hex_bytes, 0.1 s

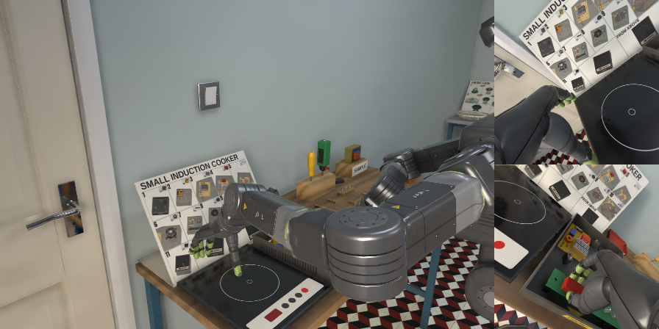R 251 554 888, 0 100 0, -74 0 68, 16, tips 15 30 124, 24 61 126, 6 62 126, -10 42 56, -22 41 51. L -71 493 749, 0 100 0, 70 1 -71, 96, tips 15 12 123, 21 -106 124, 4 -106 125, -13 -107 122, -28 -104 102. Base. Camera 627, -1 32 95, 100 2 0

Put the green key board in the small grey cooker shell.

8028018197E57DE7E5FBF800800800800800800800800800800800800800800800800800800800800800000800800800800800800800800800800800800800800800800800800
